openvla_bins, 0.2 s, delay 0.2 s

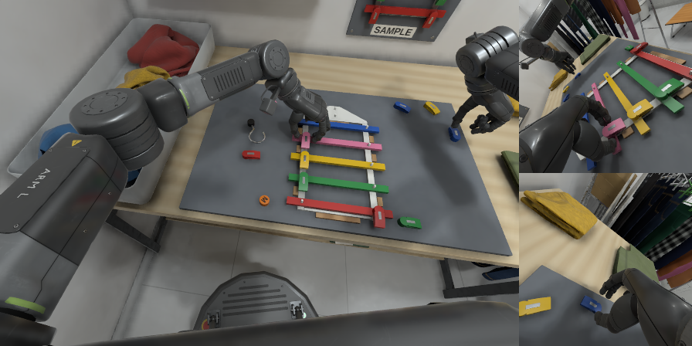R 553 -127 618, 0 52 86, 97 22 -13, 31, tips 15 24 125, 24 70 126, 6 70 126, -10 40 66, -21 39 59. L 125 -102 617, 5 51 86, -98 -13 14, 31, tips 15 -24 124, 24 -70 125, 7 -70 125, -10 -41 62, -22 -40 56. Base. Head -5 54. Camera 521, 0 -52 -86

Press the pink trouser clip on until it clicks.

128 128 128 128 128 128 83 128 128 128 128 128 128 128 128 128 128 128 128 128 128 128 129 125 123 128 128 128 85 128 128 128 128 128 128 128 128 128 128 128 128 128 128 128 128 128 128 128 128
